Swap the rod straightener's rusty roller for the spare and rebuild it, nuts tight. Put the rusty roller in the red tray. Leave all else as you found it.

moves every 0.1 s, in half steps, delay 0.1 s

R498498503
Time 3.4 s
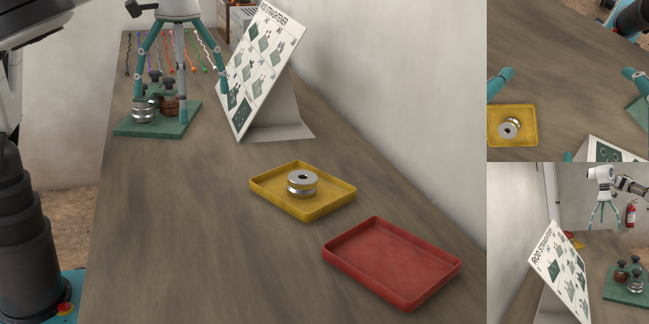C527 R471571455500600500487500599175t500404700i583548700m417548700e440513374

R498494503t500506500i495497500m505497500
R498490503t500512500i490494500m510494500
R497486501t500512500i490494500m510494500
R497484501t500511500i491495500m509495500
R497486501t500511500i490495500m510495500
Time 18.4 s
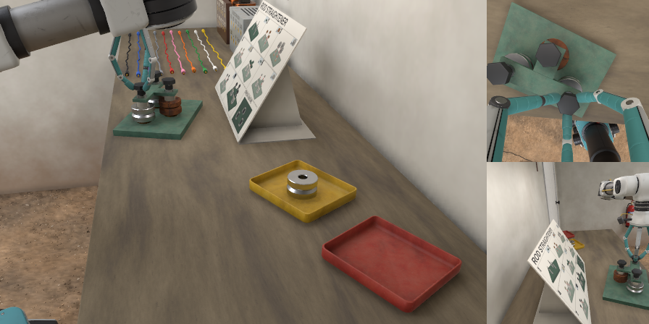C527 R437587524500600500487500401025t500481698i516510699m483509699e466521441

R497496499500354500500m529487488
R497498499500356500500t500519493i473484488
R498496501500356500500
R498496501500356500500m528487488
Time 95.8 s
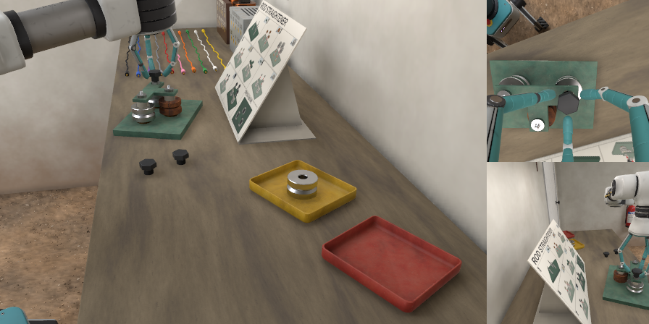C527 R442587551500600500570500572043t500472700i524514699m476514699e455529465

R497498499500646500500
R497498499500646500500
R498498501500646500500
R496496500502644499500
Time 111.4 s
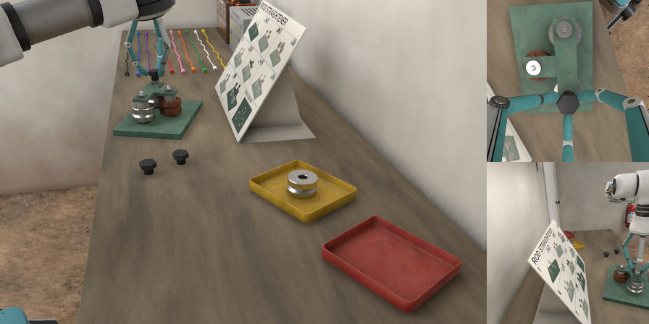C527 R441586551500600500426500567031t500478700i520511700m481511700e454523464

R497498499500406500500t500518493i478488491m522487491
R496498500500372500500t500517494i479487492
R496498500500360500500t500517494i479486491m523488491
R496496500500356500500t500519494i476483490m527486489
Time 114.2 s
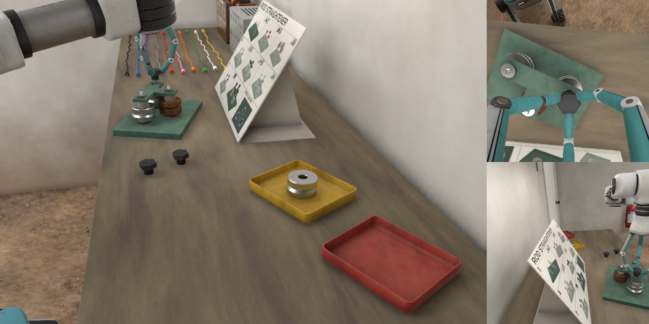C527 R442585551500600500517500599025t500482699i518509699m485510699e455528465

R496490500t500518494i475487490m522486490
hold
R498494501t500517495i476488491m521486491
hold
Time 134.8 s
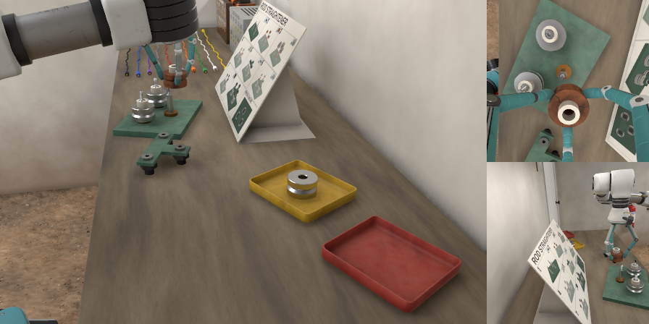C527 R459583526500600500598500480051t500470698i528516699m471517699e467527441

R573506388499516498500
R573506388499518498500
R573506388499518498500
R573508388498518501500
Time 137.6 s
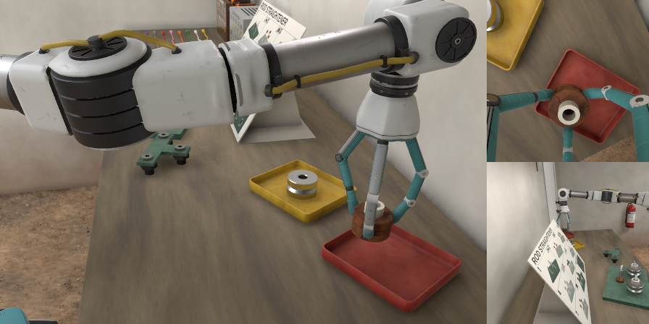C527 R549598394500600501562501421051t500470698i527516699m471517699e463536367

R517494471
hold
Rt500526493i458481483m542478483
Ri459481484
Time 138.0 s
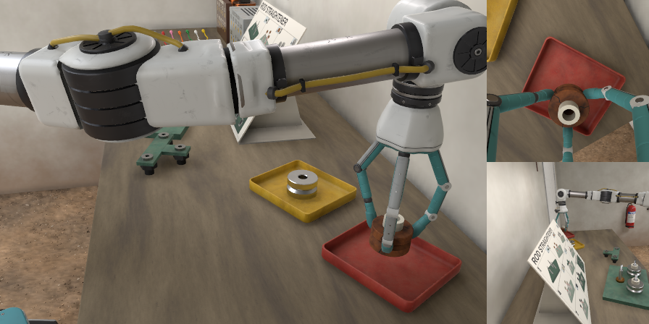C527 R553599389500600500560500420051t500470698i527517699m471517699e464536370

Rt500525493m541479483
Ri460482484
Rm541479484
R492490502
hold
R492490502
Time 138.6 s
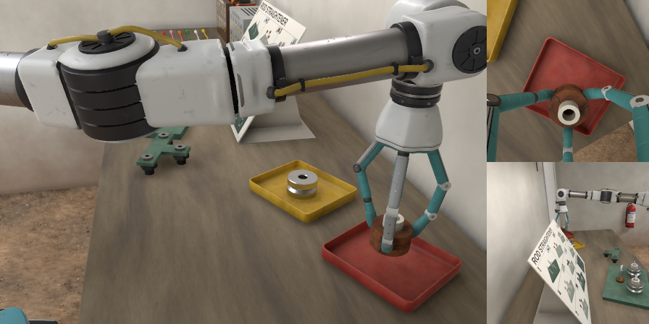C527 R553599389500600500560500420051t500470698i527517699m471517699e464536370

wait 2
R496498502
R500506504
R504518507i459481484m542479483
R506528511
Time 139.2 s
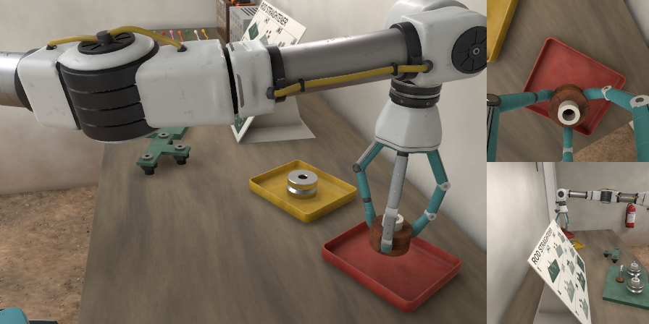C527 R553600389500600500560500420051t500470698i527517699m471517699e464536371

R503532510
R499534507
R496526502
R494516501t499524494
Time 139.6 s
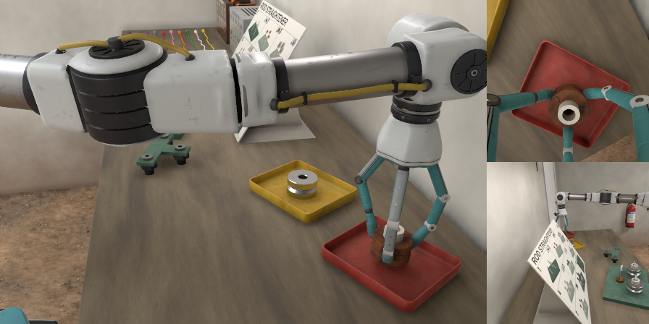C527 R555605390500600500560500420051t500470698i527517699m471517699e465538372

hold
R494496501
hold
hold
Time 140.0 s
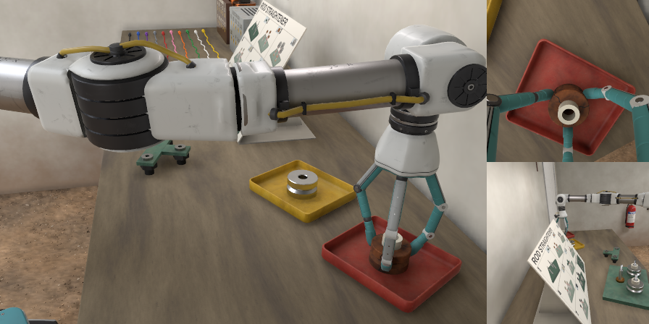C527 R555608390500600500560500420051t500470698i527516699m471517699e465540372

Rt499524494i460482484m541480483
hold
R494496501t500512498i479491494m522489494
Rt500500499i500500501m500500501
Rt500499500i501500500m499500500
Rt500499500i501501500m499501500
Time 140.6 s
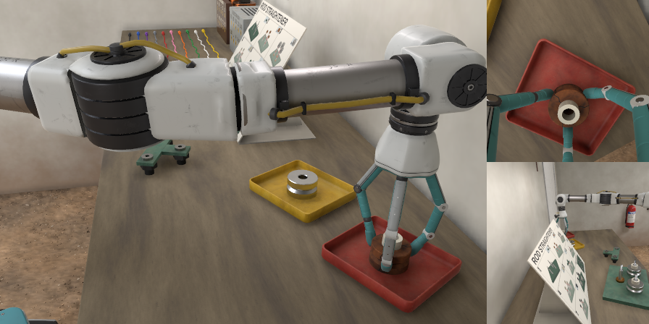C527 R555608390500600500560500420053t500469699i528517699m471517699e465540372

Rt500498500i501501499m499501499
Rt500498500i501501500m498501500
Rt500491500i506504500m494503500
Rt500492501i506503501
Ri505502500m497502500
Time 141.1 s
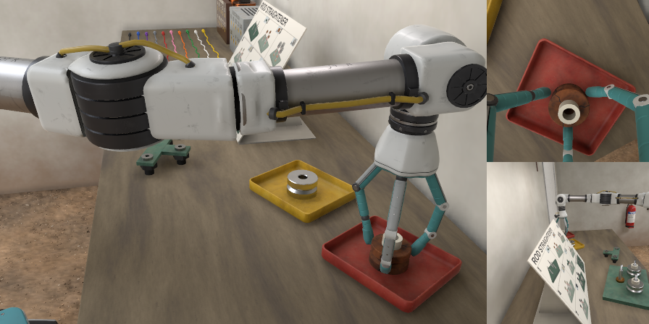C527 R555608390500600500560500420065t500462698i533520699m465520699e465540372

hold
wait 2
R496488500
R496476500
R496456500
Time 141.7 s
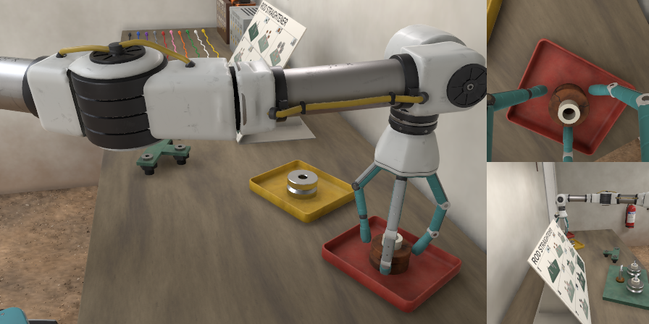C527 R555608390500600500560500420071t500458699i537521699m464521699e465540372

R494440501
R494438501
R494448501
R492464506500498500500
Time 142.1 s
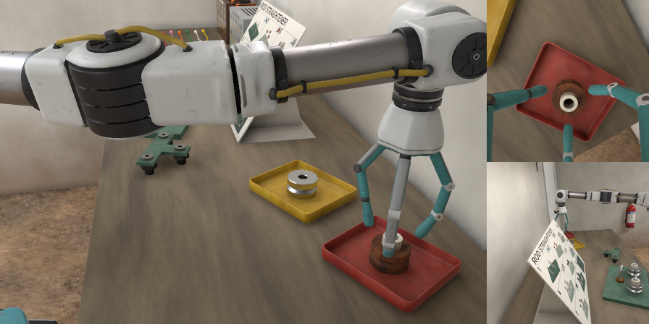C527 R554598390501600500560500420071t500458699i537521699m464521699e465536373

R488476515500494500500
R475484540500484500500
R456490572500468500500
R441496603500456500500
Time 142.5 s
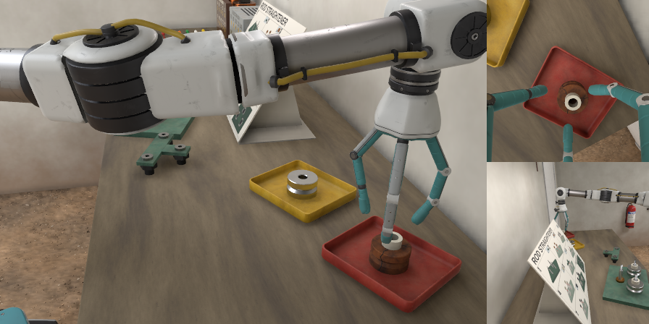C527 R552596396501600500566500425071t500458699i537521699m464521699e465535372

R430502622500446500500
R426504631500444500500
R426506631501442502500
R426504631501444502500e508502520
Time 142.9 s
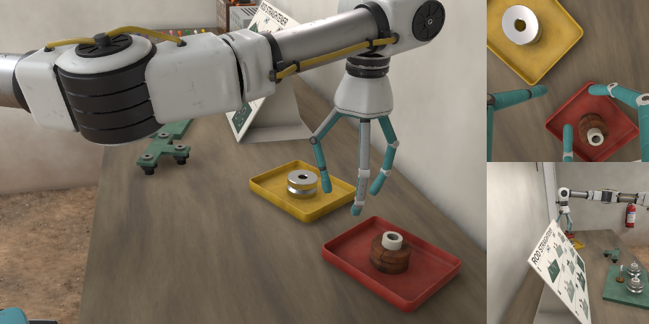C527 R541597417501600500586499449071t500458699i537521699m464521699e464537370

R426506631501442502500
R431506619501448502500
R442504597501456502500
R460502566501470502500
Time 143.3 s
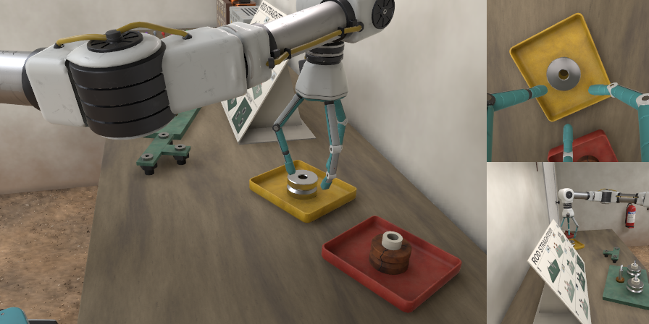C527 R530598437500600500598500478071t500458699i537521699m464521699e466537374

R478500536
R489498514
hold
hold
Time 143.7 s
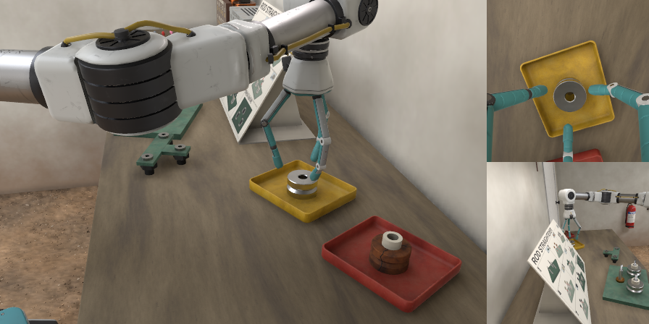C527 R527598442500600500599500485071t500458699i537521699m464521699e467537376

hold
hold
hold
R501498497
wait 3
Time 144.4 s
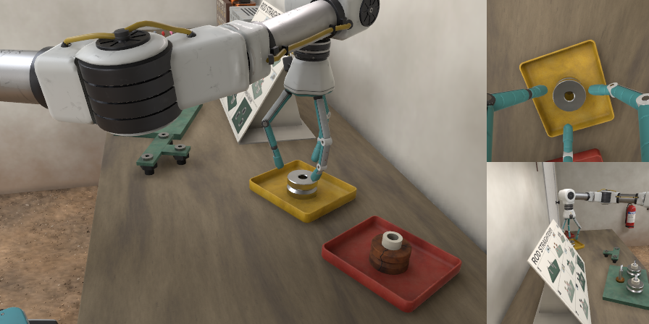C527 R528599441500600500599500485071t500458699i537521699m464521699e467537376

hold
R497508504
R498520505
R499538507
R500548504
R499544503
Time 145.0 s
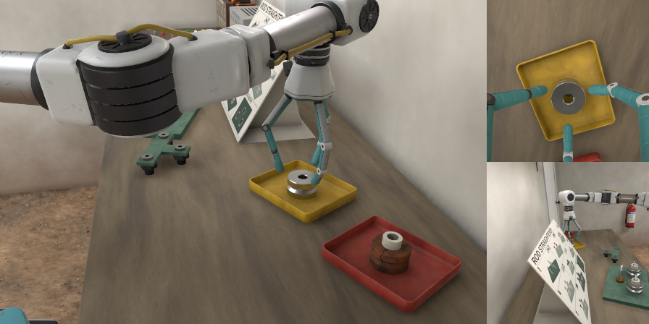C527 R528602442500600500599500485071t500458699i537521699m464521699e467538376

R498532501
hold
R496504500
hold
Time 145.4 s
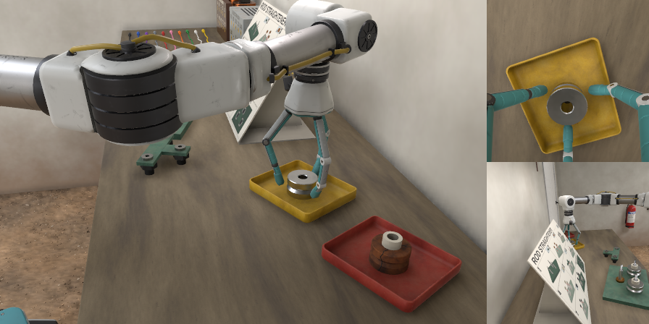C527 R528608442500600500599500485071t500458699i537521699m464521699e467541376

Rt500503500i498499500m502498500
Rt500508500i493496500m507496500
Rt500501500i498499500m501499500
Rt500514497i482490496m517490496
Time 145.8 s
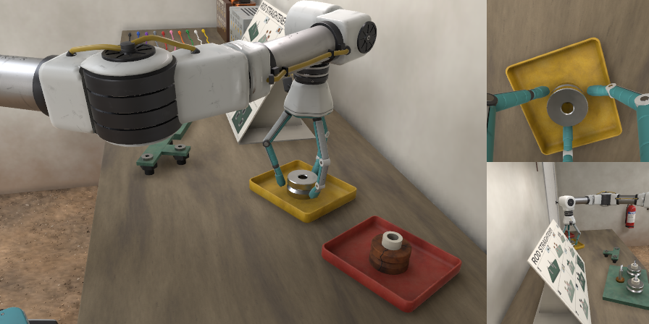C527 R528608442500600500599500485062t500463699i533519699m468519699e467541376

Rt500502500i498499500m501499500
Rt500504501i497498501m503498501
Rt500514498i482489496m518490496
Rt500534489i457475482m542476483
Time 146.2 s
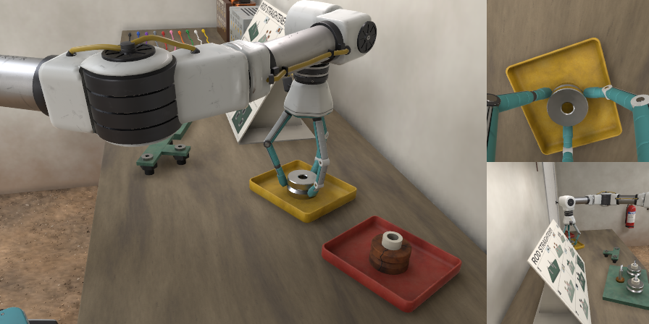C527 R528608442500600500599500485054t500466700i529517699m471517699e467541376

Rt500546481i444468470m556468471
Rt500538486i452473477m547473478
Rt500531490i459475482m541475483
Rt500526492i463477485m536477485
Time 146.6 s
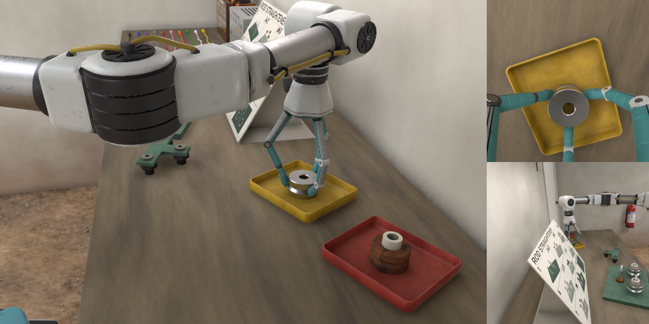C527 R528609442500600500599500485049t500470698i527516699m473516699e467541376

Rt500524493i466478487m534479487
Rt500523493i468480487m532480488
Ri468480488
Rt500524493i467480487m533481488
Rt500527492i465479486m535480486
hold
Ri464479486m536479486
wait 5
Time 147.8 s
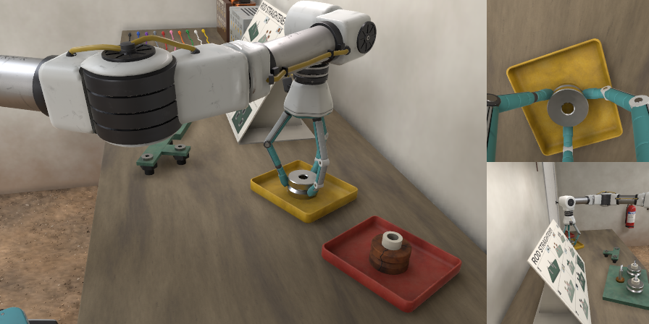C527 R528609442500600500599500485050t500469698i527516699m473516699e467541376

hold
R496482502
R496468502
R496456502
R493452504
R480454517
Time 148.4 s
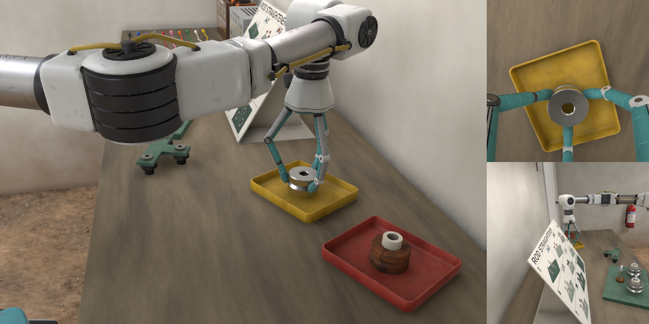C527 R528606442500600500599500485050t500469698i527516699m473516699e467540376

R463460537
R437462571
R413466597
R398466616e514488549
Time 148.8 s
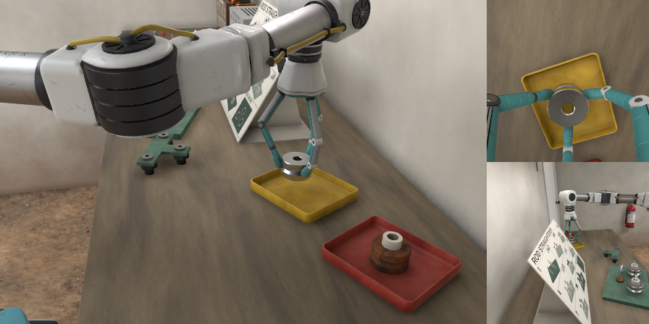C527 R522599449500600500599500485050t500469698i527516699m473516699e468538379

R392468621e515488555
R393466623e516484566
R393468623e516488575
R395468624e515484585
